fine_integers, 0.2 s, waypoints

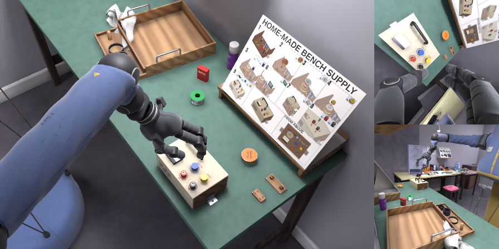R 741 -418 236, 52 -14 -84, 80 -26 54, 40, tips 0 -32 177, 15 31 178, -15 30 178. Base. Camera 608 -993 1159, 13 58 -80, 98 -22 0
74117,-41792,23586,21411,15755,4870,3971,0,-3174,17659,1517,3056,17841,-1517,3037,17822,0,0,0

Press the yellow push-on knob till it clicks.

done
